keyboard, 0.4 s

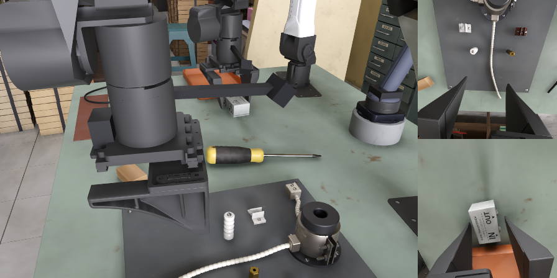R 62 335 745, 1 100 0, -94 1 -33, 64. L -10 246 288, 4 100 1, 10 1 -99, 75. Camera 1157, 0 51 86, 100 0 0

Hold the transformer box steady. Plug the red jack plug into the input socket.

R> a3 f1 s2 e1
